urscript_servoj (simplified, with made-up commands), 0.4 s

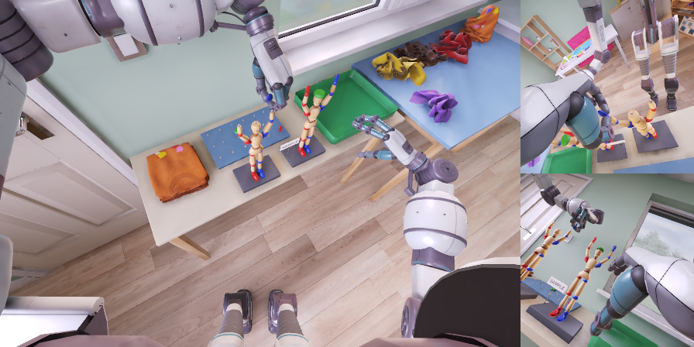R joints 9 20 21 88 116 -70 -89, 591 -354 895, 56 66 -50, 33 38 87, 119, tips 21 -14 152, 30 130 154, 6 130 154. L joints 97 30 -90 95 122 -79 -80, 570 -26 1080, 1 -1 -100, 77 63 0, 0, tips 24 -41 133, 29 -67 136, 8 -56 79. Torso joints 549. Base. Camera 119 0 1509, 47 0 -88, 1 -100 0
right: servoj([0.1569, 0.3567, 0.3689, 1.5353, 2.0293, -1.2211, -1.5524])
right: rq_move(0)
right: set_thumb([0.021, -0.014, 0.152])
right: set_index([0.030, 0.130, 0.154])
right: set_middle([0.006, 0.130, 0.154])
left: servoj([1.6864, 0.5178, -1.5789, 1.6505, 2.1263, -1.3792, -1.4016])
left: rq_move(255)
left: set_thumb([0.024, -0.041, 0.133])
left: set_index([0.029, -0.067, 0.136])
left: set_middle([0.008, -0.056, 0.079])
set_torso([0.549])
set_base([0.000, 0.000, 0.0000])

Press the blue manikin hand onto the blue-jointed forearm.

right: servoj([0.1577, 0.3572, 0.3694, 1.5383, 2.0297, -1.2204, -1.5507])
right: set_middle([0.006, 0.130, 0.155])
left: servoj([1.6862, 0.5019, -1.5800, 1.6536, 2.1237, -1.3628, -1.3892])
left: set_thumb([0.025, -0.048, 0.130])
left: set_index([0.029, -0.059, 0.131])
set_torso([0.548])
set_base([0.000, 0.000, 0.0001])
